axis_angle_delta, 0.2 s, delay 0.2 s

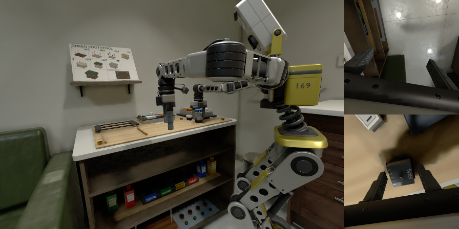R 463 -144 847, 0 0 -100, -66 -75 0, 63. L 403 364 926, 0 0 -100, -65 76 0, 110. Base. Camera 68 889 1075, 51 -84 -18, -86 -51 -4

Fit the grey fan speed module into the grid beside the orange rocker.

right position: 0.0 0.0 0.4; gripper: 3.3
